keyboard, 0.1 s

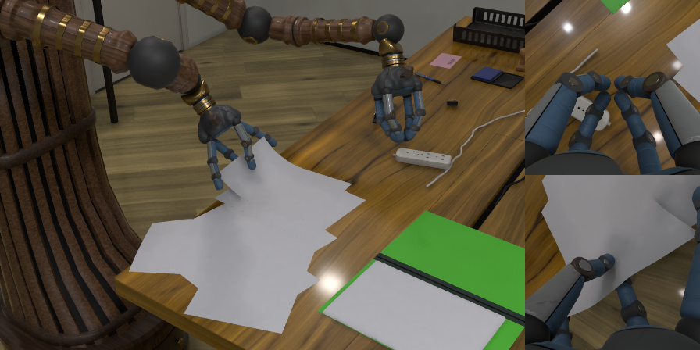R -62 962 1621, 57 73 -37, -62 68 40, 0, tips 0 -9 181, 127 0 171, 0 9 183, -130 0 170. L 347 887 1633, 10 81 -58, -60 -42 -68, 15, tips 0 17 179, 17 0 179, 0 -17 179, -18 0 179. Base. Camera 998, -1 52 85, 100 2 0

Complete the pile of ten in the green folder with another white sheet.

L> x1
